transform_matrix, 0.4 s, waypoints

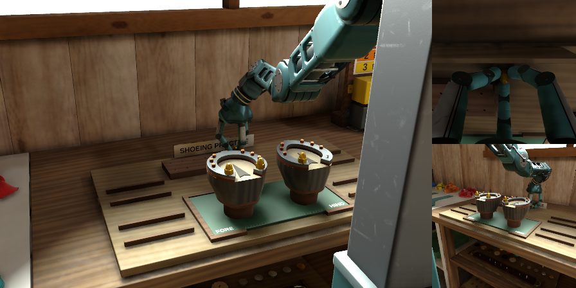R 641 15 906, 0 1 -100, -42 -91 0, 14, tips 0 -14 152, 14 8 152, -13 8 152. Base. Camera -493 412 1417, 89 -26 -38, -28 -96 0
matrix: 0.909 -0.416 -0.003 0.641 -0.416 -0.909 0.005 0.015 -0.005 -0.004 -1.000 0.906; gripper: 0.014; thumb: 0.000 -0.014 0.152; index: 0.014 0.008 0.152; middle: -0.013 0.008 0.152
base: 0.000 0.000 0.000

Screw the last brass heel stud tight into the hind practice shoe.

matrix: 0.909 -0.416 -0.002 0.641 -0.416 -0.909 0.006 0.015 -0.005 -0.004 -1.000 0.906; gripper: 0.008; thumb: 0.000 0.007 0.140; index: -0.013 -0.007 0.133; middle: 0.013 -0.007 0.133
